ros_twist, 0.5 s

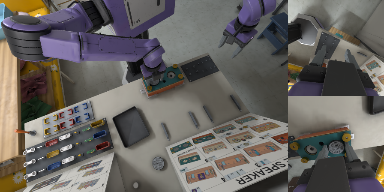R 368 -134 79, 1 0 -100, -22 -98 0, 56. L 465 198 142, 0 0 -100, 100 5 0, 63. Base. Camera 643 -291 685, -36 11 -93, 54 83 -11

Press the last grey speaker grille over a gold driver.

right_twist: {linear: {x: 0.027, y: -0.018, z: 0.076}, angular: {x: 0.00, y: 0.00, z: 0.02}}
right_gripper: {position: 0.059}
left_twist: {linear: {x: 0.000, y: 0.000, z: 0.000}, angular: {x: 0.00, y: 0.00, z: 0.00}}
left_gripper: {position: 0.063}
cmd_vel: {linear: {x: 0.000, y: 0.000}, angular: {z: 0.000}}
